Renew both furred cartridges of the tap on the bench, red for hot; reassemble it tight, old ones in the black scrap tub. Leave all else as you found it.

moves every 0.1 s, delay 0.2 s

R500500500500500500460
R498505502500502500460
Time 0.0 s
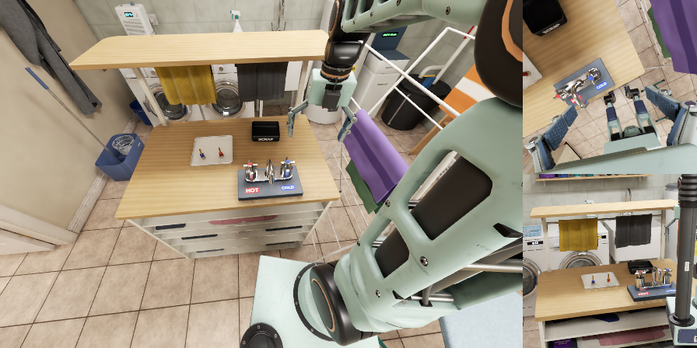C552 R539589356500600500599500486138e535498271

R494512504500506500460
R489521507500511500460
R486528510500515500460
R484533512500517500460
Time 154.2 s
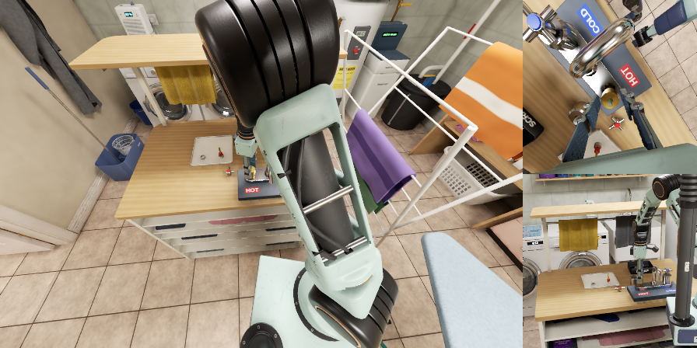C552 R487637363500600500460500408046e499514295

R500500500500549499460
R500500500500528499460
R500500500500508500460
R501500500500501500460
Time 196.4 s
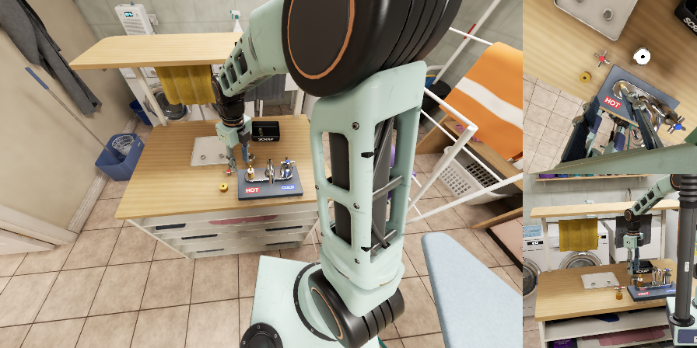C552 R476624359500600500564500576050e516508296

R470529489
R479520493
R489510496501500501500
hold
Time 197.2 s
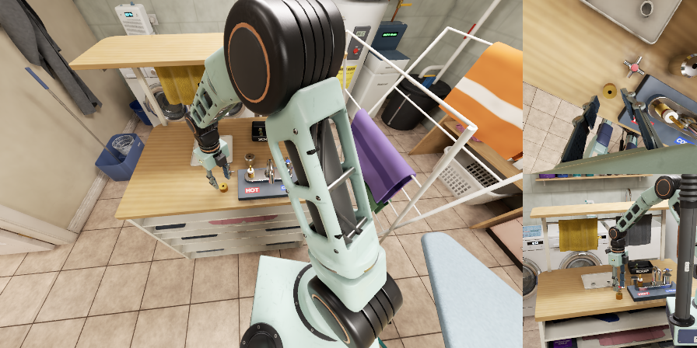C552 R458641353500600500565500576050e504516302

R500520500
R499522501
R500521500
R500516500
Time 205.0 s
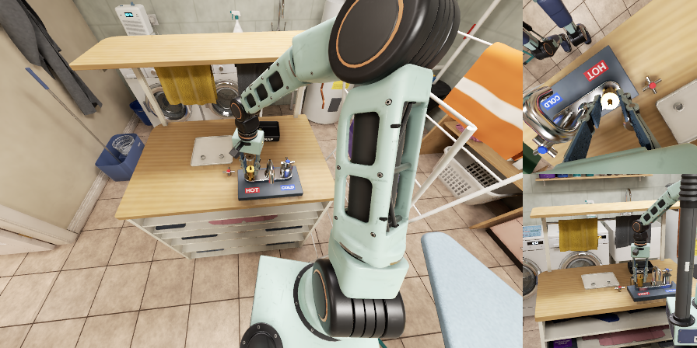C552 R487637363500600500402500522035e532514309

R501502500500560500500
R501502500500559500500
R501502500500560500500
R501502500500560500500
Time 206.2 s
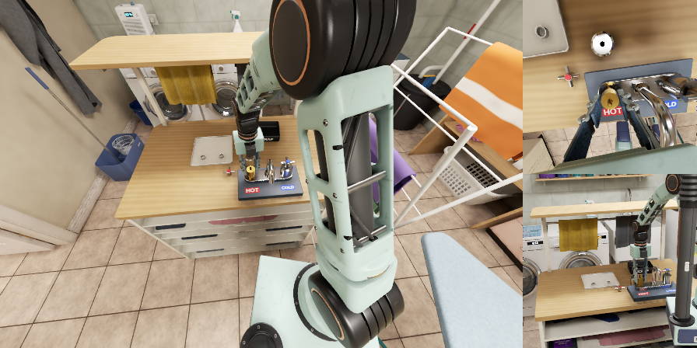C552 R487637363500600500599500512034e514511301

R500502499500560500500
R500502499500559500500
R500502499500560500500
R500502499500559500500
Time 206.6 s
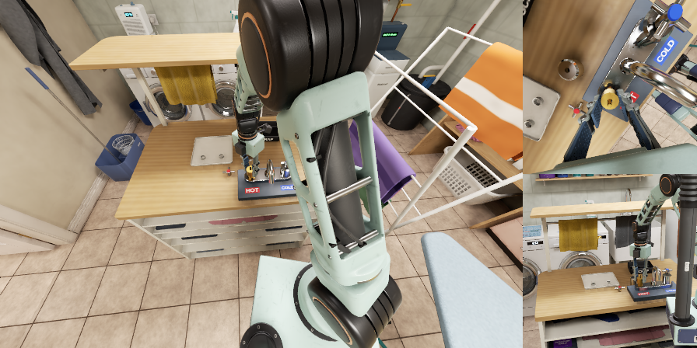C552 R487637363500600500578500438034e507512298

R500502499500560500500
R500502499501560500500
R500501499501559500500
R500499500500560500500
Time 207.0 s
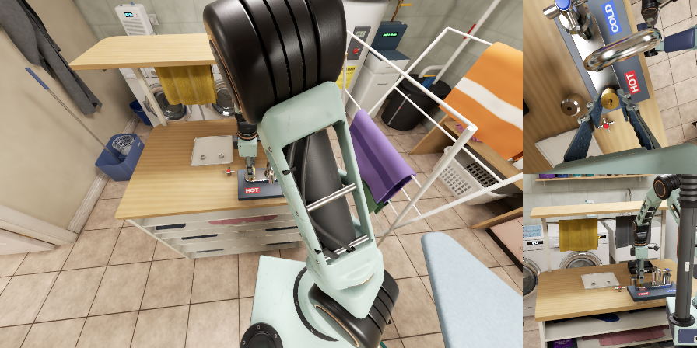C552 R487638363500600500488500401034e500514295

R500497500500555500500
R500496500500536500500e486504493
Re493502496
hold
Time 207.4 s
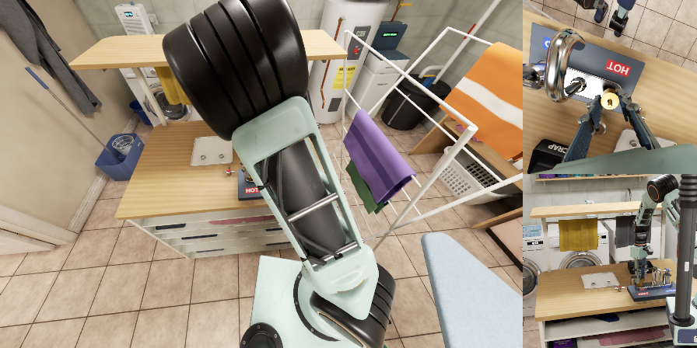C553 R488638363500600500417500444034e494516292

hold
R500499500
hold
hold
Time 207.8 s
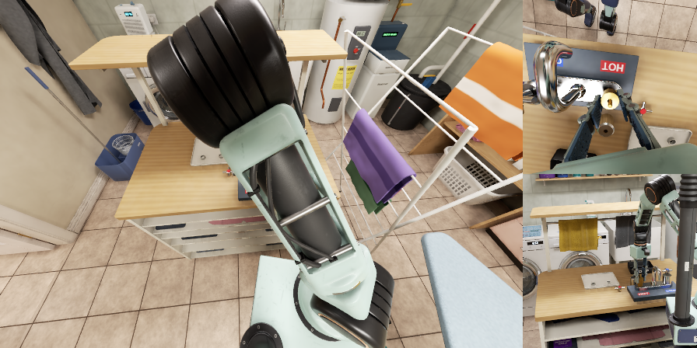C553 R488638363500600500411500454034e492517291

hold
R500500500
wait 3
R500500500500500500511
hold
hold
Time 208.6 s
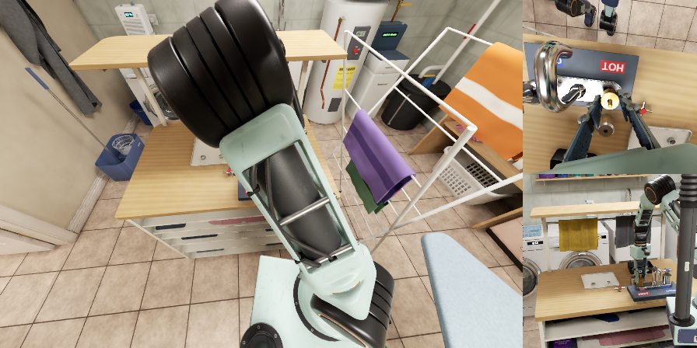C552 R487638363500600500411500454034e492517292

hold
hold
R500500500500485500500
R500500500500461500500
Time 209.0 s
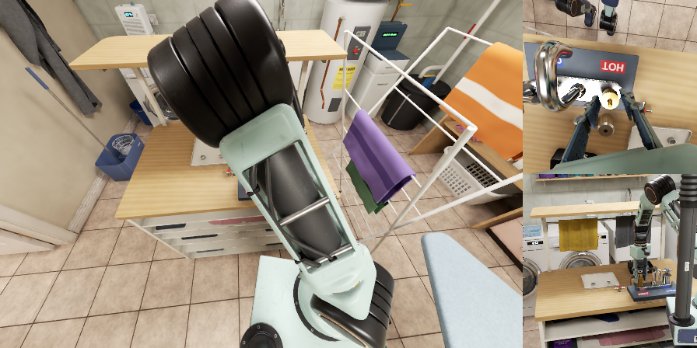C552 R487638363500600500411500454046e492517292

R501500500500446500500
R500500500500441500500
R500500500500440500500
R500500500500441500500
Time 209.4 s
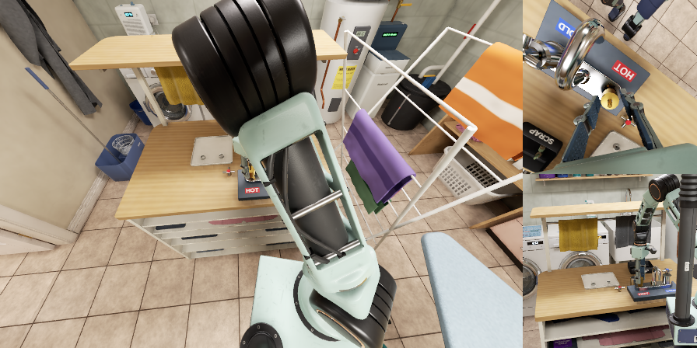C552 R488638363500600500453500412046e496515293

R500500500500441500500
R500500500500441500500
R500500500500440500500
R500500500499440500500
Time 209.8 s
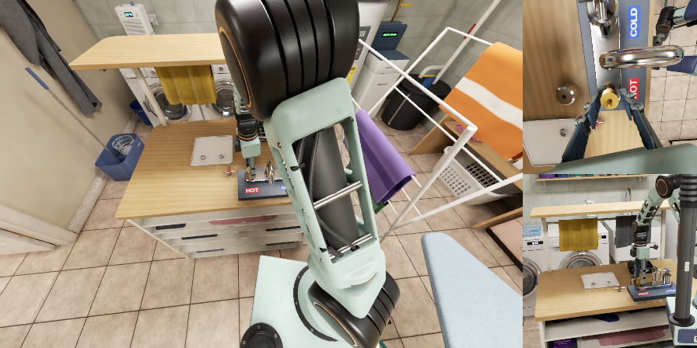C552 R487638363500600500540500408046e503513296

R500500500499441500500
R500499500500440500500
R500499500500441500500
R500500500500441500500
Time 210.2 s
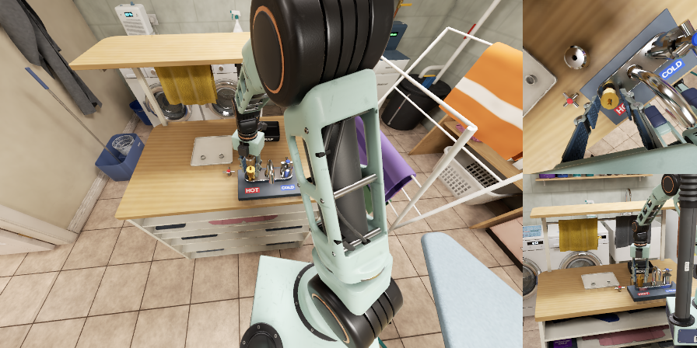C552 R487638363500600500593500464046e510512299

R500501500500441500500
R500500500499441500500
R500500500499440500500e511501506
R500500500500441500500
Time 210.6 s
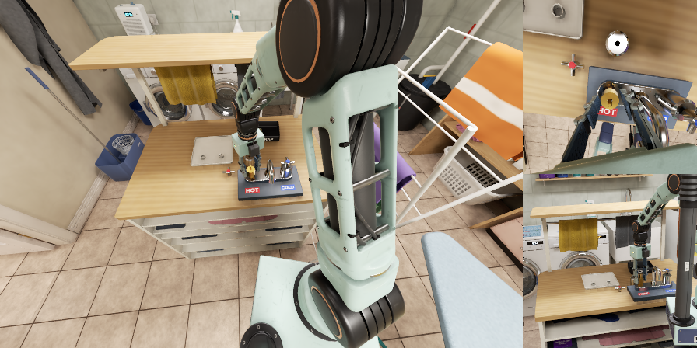C552 R487638363500600500581500559046e516511302

R500500499500440500500
R500500500500440500500
R500501501500441500500
R500500500500440500500
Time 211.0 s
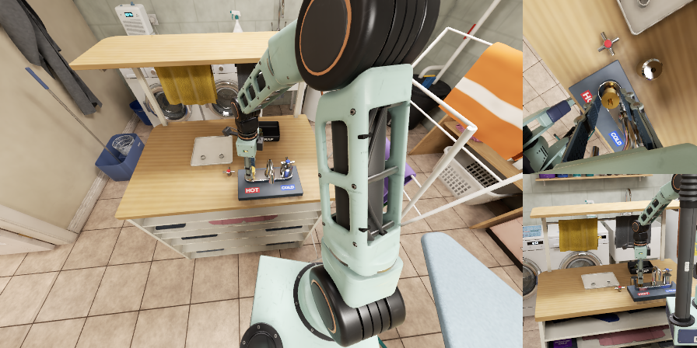C552 R487637363500600500515500599046e522512304

R500500500500440500500
R500500500500440500500
R500500500499440500500
R500500500499441500500
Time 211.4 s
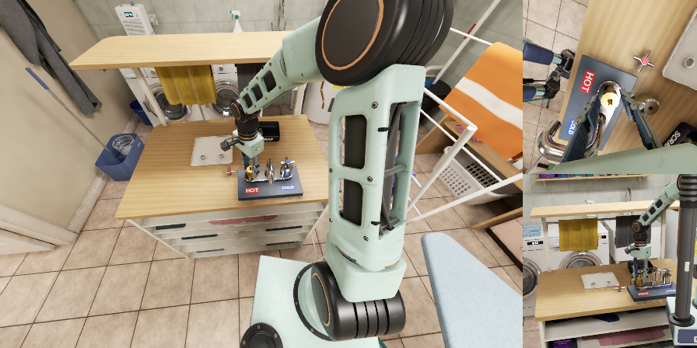C552 R487637363500600500432500574046e528513308

R500500500500440500500
R501500500500440500460e514504506
R500500499500456500460
R499501500500481501460
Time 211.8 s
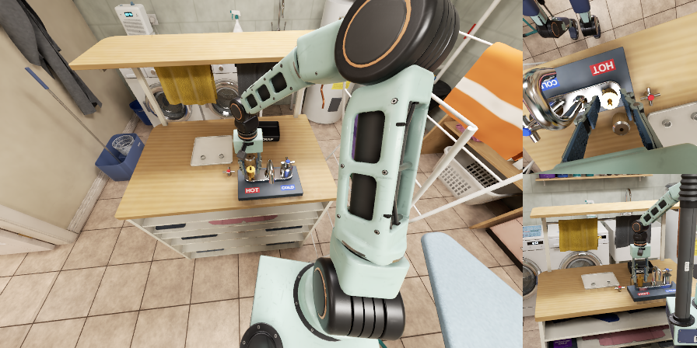C552 R487637363500600500402500481046e535515311

R500500500500496501464
R500500500500500500500
hold
hold
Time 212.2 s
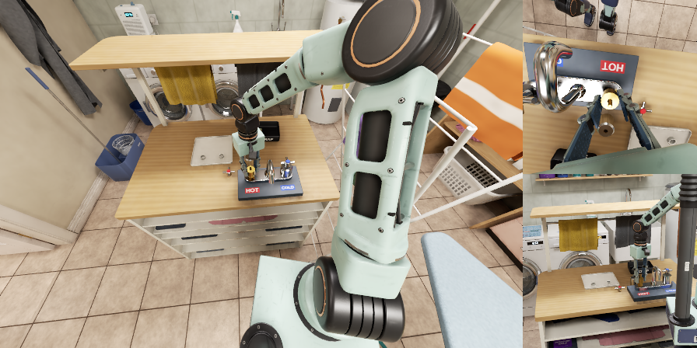C552 R487637363500600500411500454035e538516312

R500500500500516500500
R500500500500540500500
R500500500500555500500
R500500500500559500500
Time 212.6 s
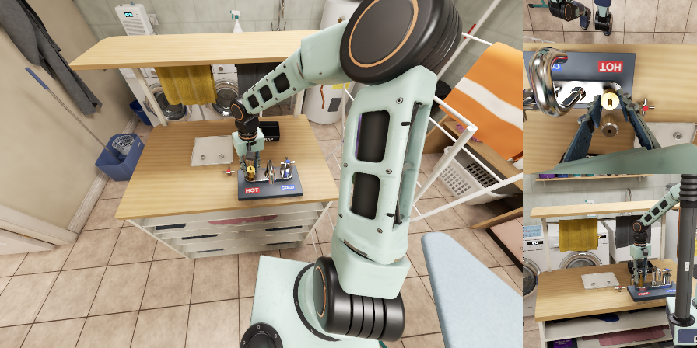C552 R487637363500600500404500470035e537516312

R500500500500559500500
R500500500500559500500
R500501500500561500500
R501501500500560500500
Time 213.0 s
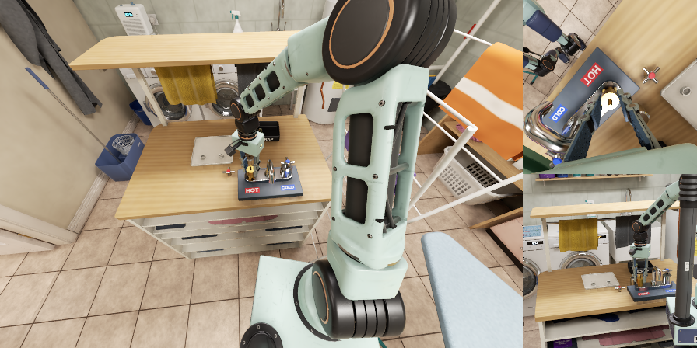C552 R487638363500600500416500555035e531514309

R501501500500560500500
R501501500500559500500
R501501500500560500500
R501501500500560499500
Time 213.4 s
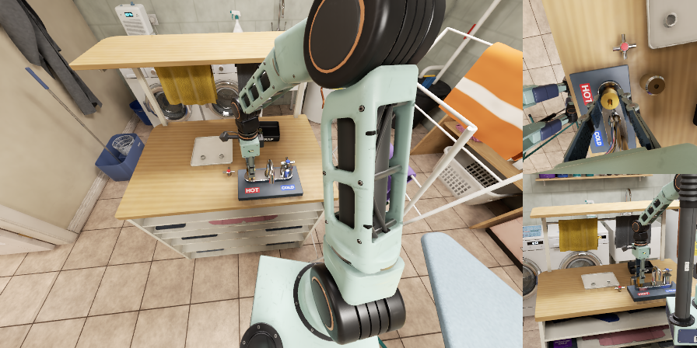C552 R487638363500600500491500600035e524512306

R501501499500561499500
R501501499500559500500
R501501499500559500500
R500501499500559500500
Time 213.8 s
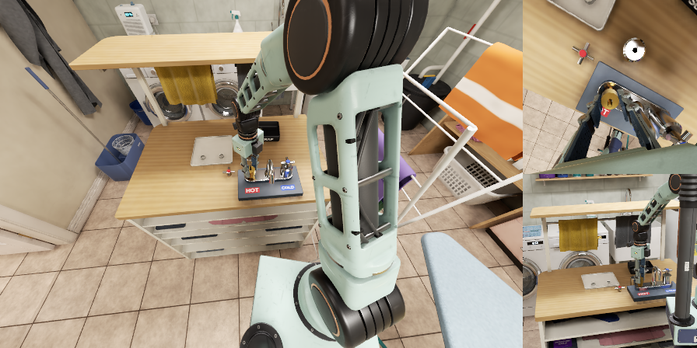C552 R487638363500600500573500569035e518512303

R500501499500560500500
R500501499500559500500e482502493
R500501499500560500500
R500501499500561500500
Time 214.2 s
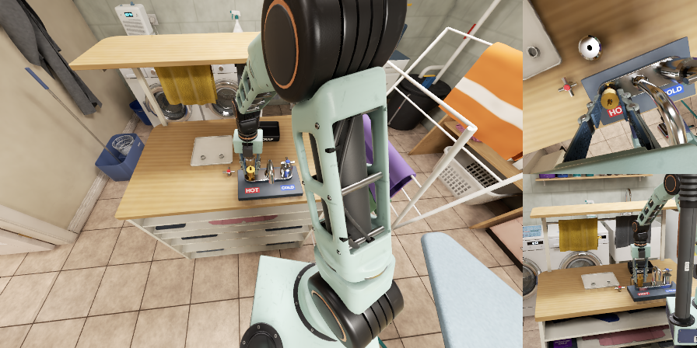C552 R487638363500600500599500487035e513512300

R500501499500559500500
R500501499500559500500
R500501499500560500500
R500501499500561500500
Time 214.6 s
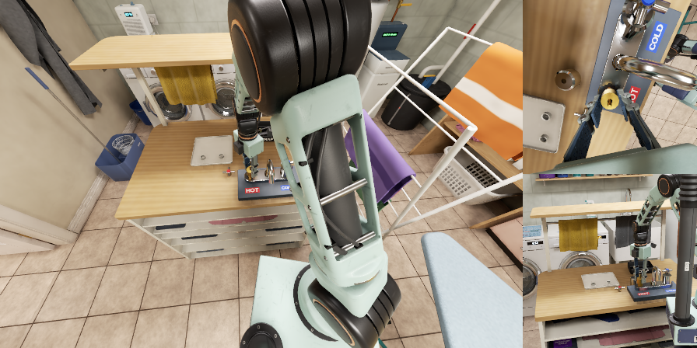C552 R487638363500600500552500414035e506513297

R500501500500560500500
R499501500500560500500
R499501500500559500500
R499501500500560500500
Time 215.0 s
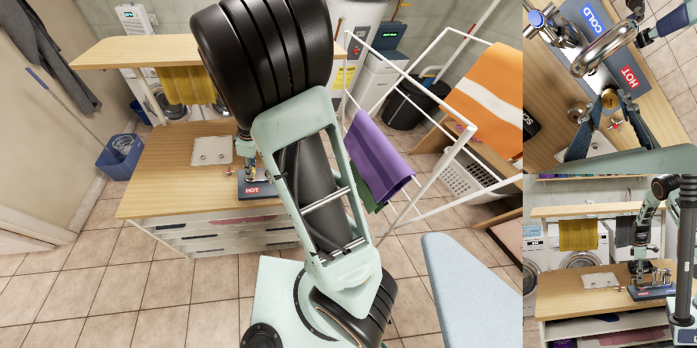C552 R488638363500600500475500403035e499514295

R500500500500543500500
R500500500500520500500
hold
hold
